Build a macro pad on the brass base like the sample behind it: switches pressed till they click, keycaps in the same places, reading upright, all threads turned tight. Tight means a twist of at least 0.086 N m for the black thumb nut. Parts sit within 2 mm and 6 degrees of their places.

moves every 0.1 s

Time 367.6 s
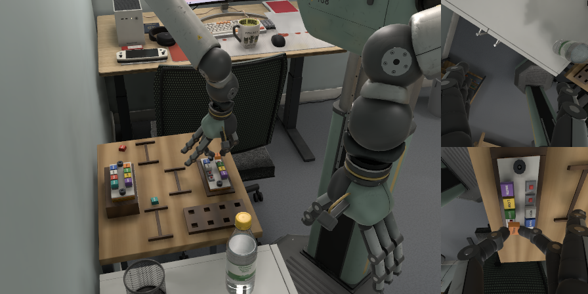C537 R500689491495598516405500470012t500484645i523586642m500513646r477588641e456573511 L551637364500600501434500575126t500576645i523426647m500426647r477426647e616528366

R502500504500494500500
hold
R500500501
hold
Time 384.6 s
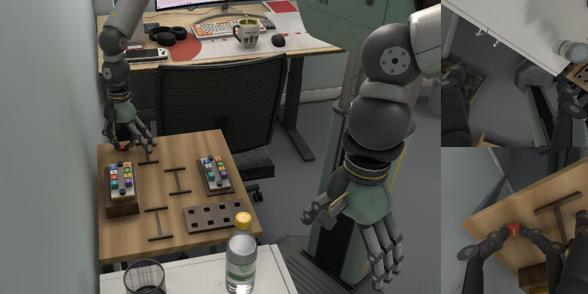C537 R429701513497599486599500484012t500484645i523590639m500514647r477590639e460578570 L551637364500600501434500575126t500576645i523426647m500426647r477426647e616528366

R502499500i500495503r500495503
Ri500494503r500494503
hold
hold
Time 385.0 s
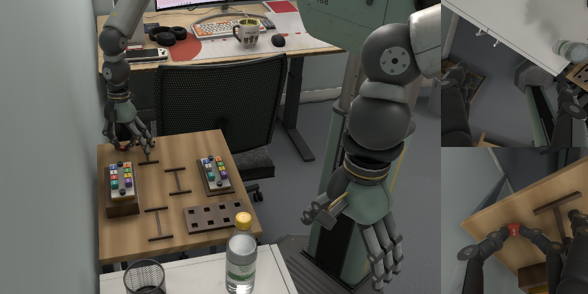C537 R429701513497599486599500484012t500484645i523583643m500514647r477583643e460578570 L551637364500600501434500575126t500576645i523426647m500426647r477426647e616528366

R501490500
R503480499500499500500
R514476494500498500500
R527476488500496500500
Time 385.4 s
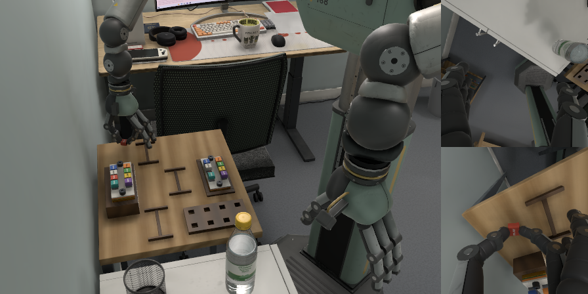C537 R433693512498599486599500486012t500484645i523582643m500514647r477582643e461575573 L550637364500600501434500575126t500576645i523426647m500426647r477426647e616528366

R539477481500494500500
R545479477500493500500
R548485477500492499500
R550489475500492499500
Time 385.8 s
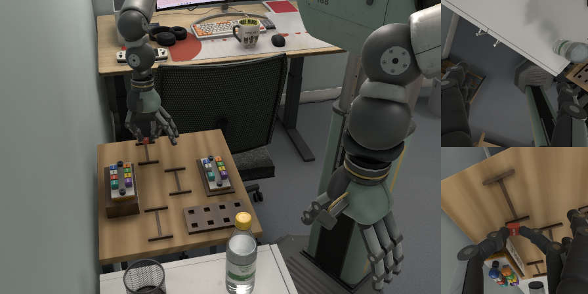C537 R452686502500599486600500498012t500484645i523582643m500514647r477582643e462573575 L551637364500600501434500575126t500576645i523426647m500426647r477426647e616528366

R550495475500492500500e492503482
R550499476500491500500e490504477
R550501476500491499500e490509471
R551504476500492499500e490512465
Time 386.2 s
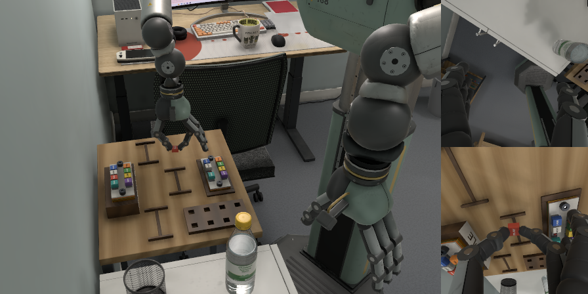C537 R473685491502599486599500510012t500484645i523582643m500514647r477582643e459576566 L551637364500600501434500575126t500576645i523426647m500426647r477426647e616528366

R551507475500492500500
R549509476500492500500
R542509480500493500500
R532507484500495500500
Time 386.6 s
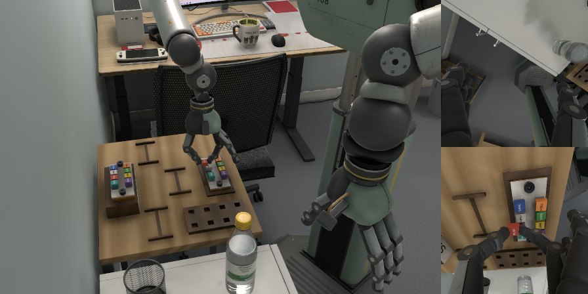C537 R493689482503599486598500521012t500484645i523582643m500514647r477582643e455582549 L551637364500600501434500575126t500576645i523426647m500426647r477426647e616528366

R518503492
hold
hold
hold
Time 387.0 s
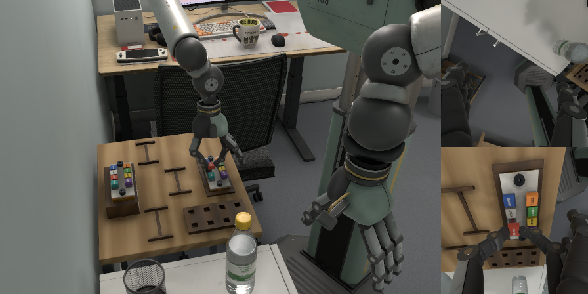C537 R496690480503599487598500522012t500484645i523582643m500514647r477582643e455585545 L551637364500600501434500575126t500576645i523426647m500426647r477426647e616528366

R500500501
hold
R500500501
R500500501
R500500501
hold
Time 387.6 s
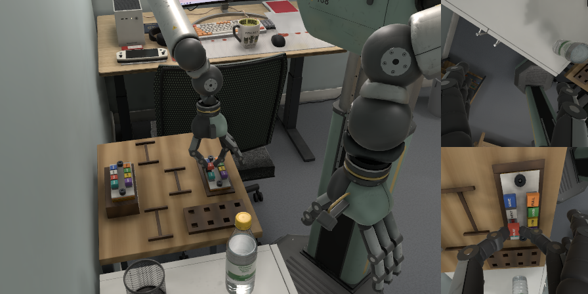C537 R495690480503599486598500522012t500484645i523582643m500514647r477582643e455585545 L551637364500600501434500575126t500576645i523426647m500426647r477426647e616528366

hold
R500506501500499500500
R499511502
R499510502
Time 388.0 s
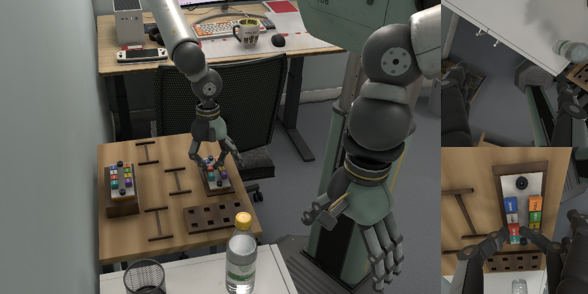C537 R495693481504599487597500523012t500484645i523582643m500514647r477582643e455586545 L551637364500600501434500575126t500576645i523426647m500426647r477426647e616528366

R500505501
R501502501
hold
hold
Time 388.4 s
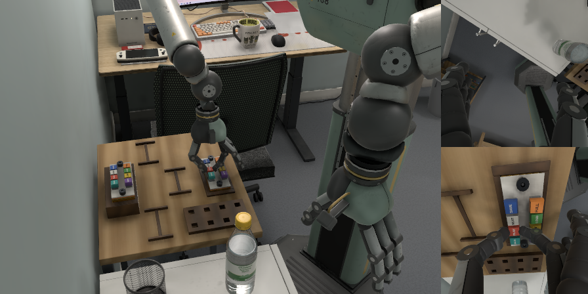C537 R495694481503599487597500523012t500484645i523582643m500514647r477582643e456587545 L551637364500600501434500575126t500576645i523426647m500426647r477426647e616528366

hold
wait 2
R501499501
hold
hold
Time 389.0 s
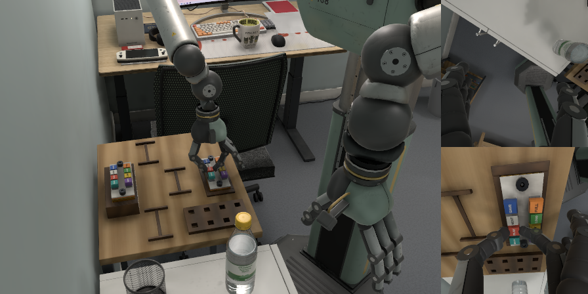C537 R495694481503599487597500523012t500484645i523582643m500514647r477582643e456587545 L551637364500600501434500575126t500576645i523426647m500426647r477426647e616528366

Rt500504499m500493497
Rt500501499m500498499
Rt500499500m500501500
hold
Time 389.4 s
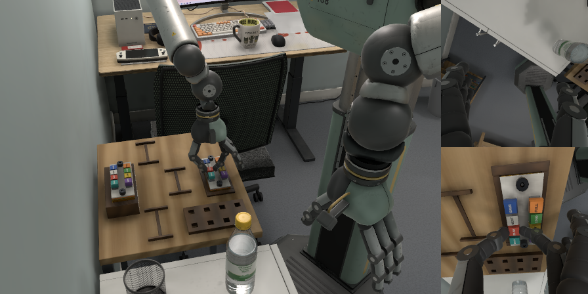C537 R495694481503599487597500523014t500483645i523582643m500515647r477582643e456587545 L551637364500600501434500575126t500576645i523426647m500426647r477426647e616528366

Rt500499500m500501500
Rt500499500m500501500
Rt500498500m500502500
hold
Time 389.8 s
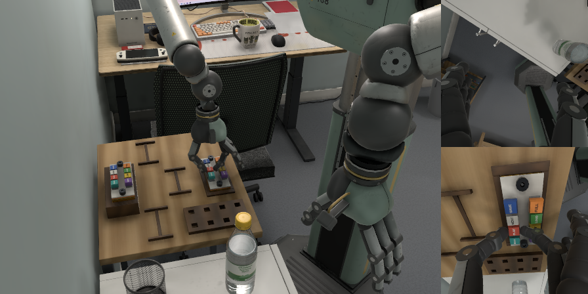C537 R495694481503599487597500523016t500482645i523582643m500516647r477582643e456587545 L551637364500600501434500575126t500576645i523426647m500426647r477426647e616528366

Rm500502500
Rt500501500m500502500
Rt500501500
Rm500502500
hold
R501498501t500499500m500503501
R501491501t500497500m500505501
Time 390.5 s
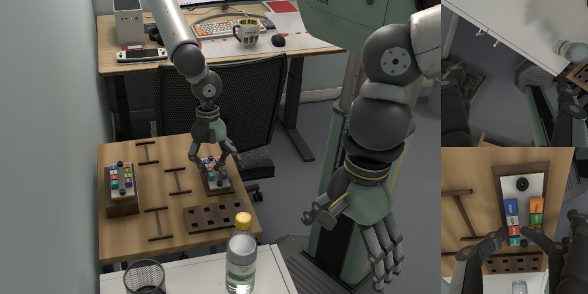C537 R495694481503599487597500523018t500482645i523582643m500517646r477582643e456587546 L551637364500600501434500575126t500576645i523426647m500426647r477426647e616528366

R501483500501500501500m500505501e496489494
R502482499507499502500i500507496m500503500r500507496
R501485498513499503500i500512493m500500499r500512493
R500492498511499502500i500513492r500513492
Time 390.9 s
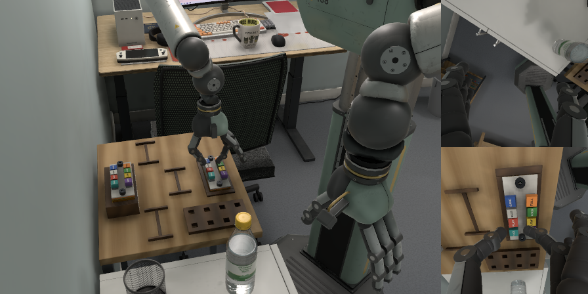C537 R495687481501600496597500524024t500479645i523587640m500521647r477587640e454583536 L551637364500600500434500575126t500576645i523426647m500426647r477426647e616528366

Ri500511493m500499500r500511493
R501499501i500509493r500509493
Ri500507494r500507494
R499500501
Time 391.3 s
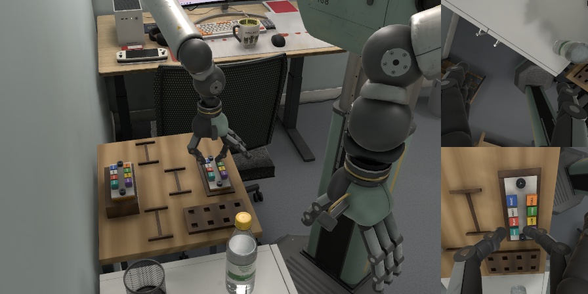C537 R495687480501600500597499524024t500479645i523600632m500520647r477600632e454582532 L551637364500600501434500575126t500576645i523426647m500426647r477426647e616528366

R491505499500500501500
R483509496
R487510497
R495509500i500501500r500501500
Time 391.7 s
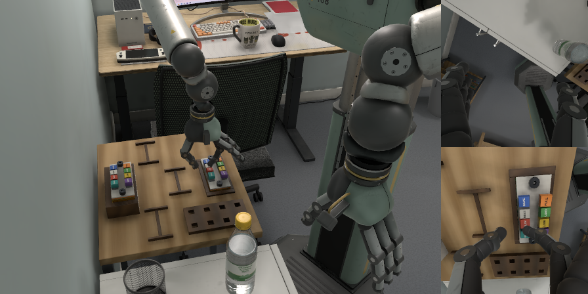C537 R490690479500600500597500524024t500479645i523602629m500520647r477602629e454583533 L551637364500600501434500575126t500576645i523426647m500426647r477426647e616528366

R500507502
R501505501
R502503499
R501502498
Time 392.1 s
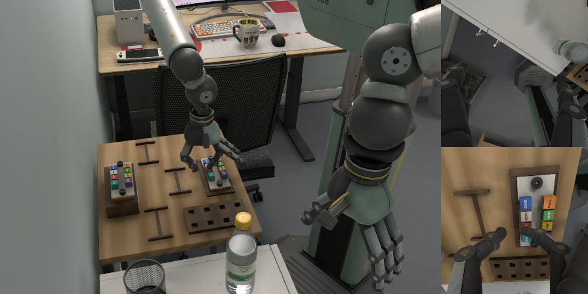C537 R490692479500600500597500524022t500479645i523603629m500518646r477603629e454585533 L551637364500600501434500575126t500576645i523426647m500426647r477426647e616528366

R501501498
R500501498m500503501
hold
R501499500m500504501
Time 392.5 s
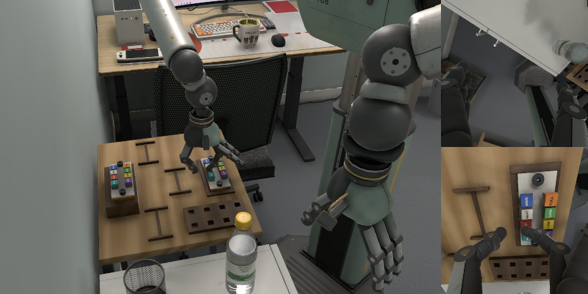C537 R490693478500600500597500524022t500479645i523603629m500518646r477603629e454585532 L551637364500600501434500575126t500576645i523426647m500426647r477426647e616528366

R501495501
R502490502
R510486505m500501500
R518485509m500499500
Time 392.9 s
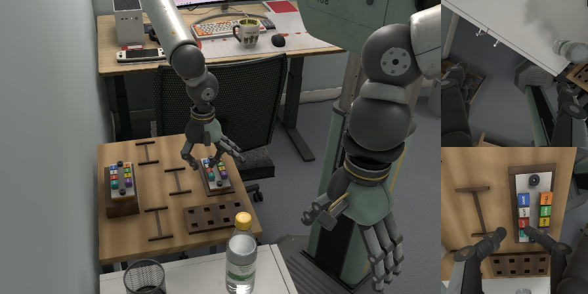C537 R492689479500600500597500524025t500479645i523603629m500521647r477603629e454583532 L551637364500600501434500575126t500576645i523426647m500426647r477426647e616528366

R514490508
hold
hold
hold
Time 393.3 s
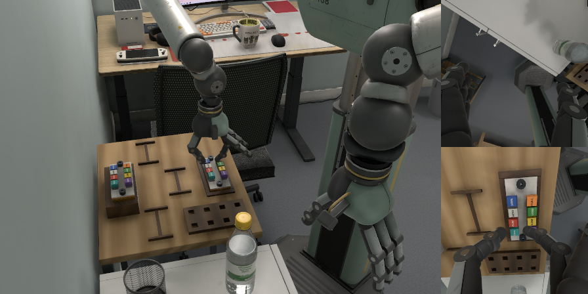C537 R495687481500600500597500524024t500479645i523603629m500520647r477603629e454583532 L551637364500600501434500575126t500576645i523426647m500426647r477426647e616528366

R491501497500500499500
R482503495500501499500
R486506497
R495509500
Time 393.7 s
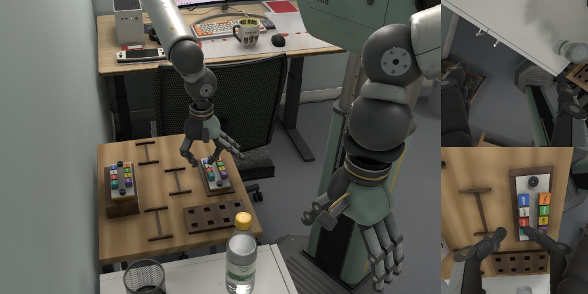C537 R490688479501600500597499523024t500479645i523603629m500520647r477603629e454583534 L551637364500600501434500575126t500576645i523426647m500426647r477426647e616528366

R500509501e500502497
R501506501
R501503501
R501502501
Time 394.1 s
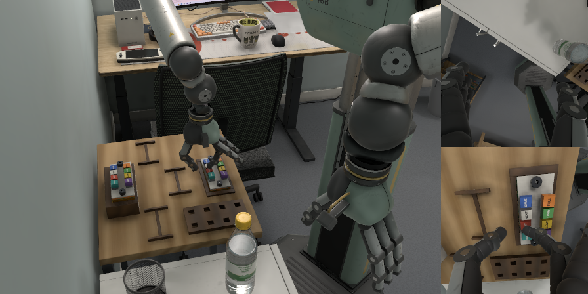C537 R490691479501600500597499523024t500479645i523603629m500520647r477603629e454584533 L551637364500600501434500575126t500576645i523426647m500426647r477426647e616528366

R501502501
hold
R501500501
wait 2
R501499501
hold
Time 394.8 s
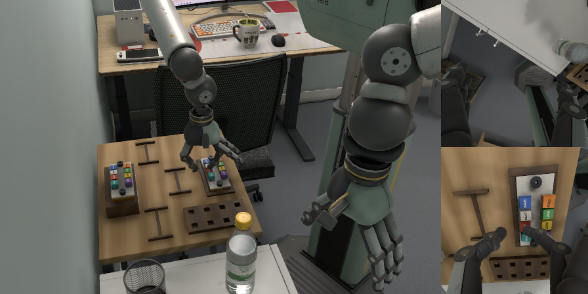C537 R490692479501600500597499523024t500479645i523603629m500520647r477603629e454584533 L551637364500600501434500575126t500576645i523426647m500426647r477426647e616528366

hold
R501500501
hold
R502500501
R502500501
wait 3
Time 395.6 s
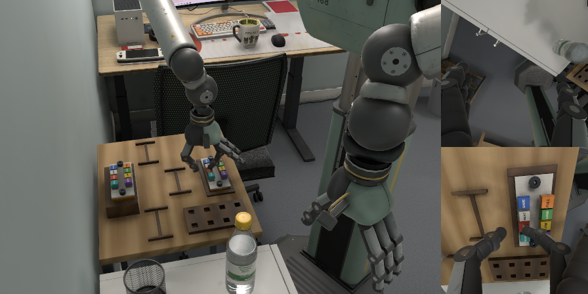C537 R491692479501600500597499523023t500479645i523603629m500519646r477603629e454584533 L551637364500600501434500575126t500576645i523426647m500426647r477426647e616528366

R502501501
hold
R502501501m500502501
hold
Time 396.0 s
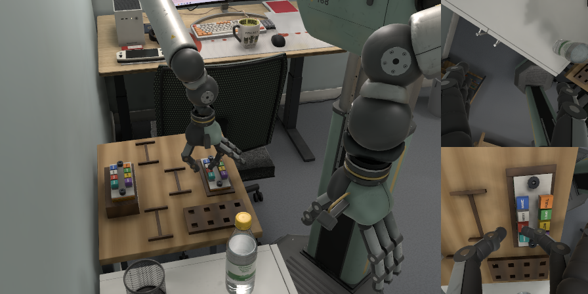C537 R491692479501600500597499523021t500479645i523603629m500518646r477603629e454585533 L551637364500600501434500575126t500576645i523426647m500426647r477426647e616528366

Rm500503501
Rm500504502
Rm500505502
hold
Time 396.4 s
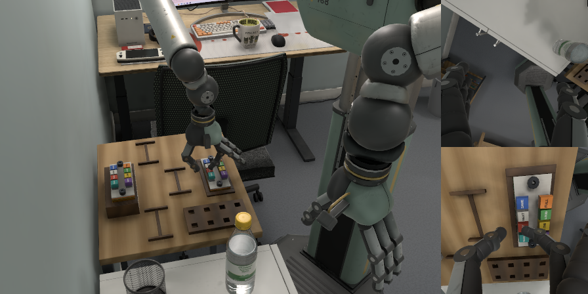C537 R491692479501600500597499523022t500479645i523603629m500518646r477603629e454585532 L551637364500600501434500575126t500576645i523426647m500426647r477426647e616528366

Rm500505502
hold
hold
R499500501m500503501
